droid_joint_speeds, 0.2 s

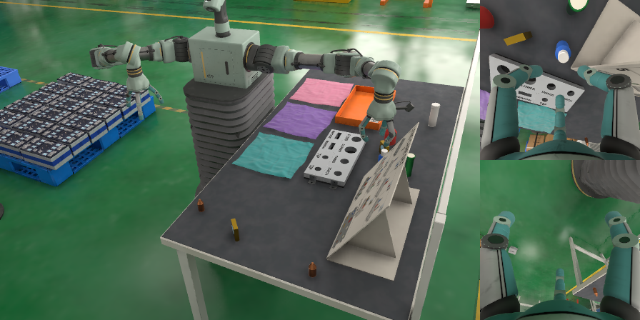R joints 98 44 -75 119 -124 133 119, 407 -195 166, 0 0 -100, 0 100 0, 142, tips 0 -82 147, 71 41 147, -71 41 147. L joints 145 84 -129 53 -145 134 -30, 303 751 150, 0 -1 -100, 60 80 -1, 63, tips 0 40 147, 34 -20 147, -34 -20 147. Torso joints 252. Base. Camera 1607 954 990, -70 -41 -58, -45 89 -9

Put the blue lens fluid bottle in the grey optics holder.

[0.00, 0.00, 0.00, 0.00, 0.00, 0.00, 0.00, 0.00, 0.000, 0.000, 0.000, 0.000, 0.000, 0.000, 0.000, 0.000, 0.000, -0.32, -0.14, 0.06, -0.47, 0.34, -0.29, 0.09, 0.55, 0.000, 0.000, 0.000, 0.000, 0.000, 0.000, 0.000, 0.000, 0.000, 0.000, 0.000, 0.000, 0.00]
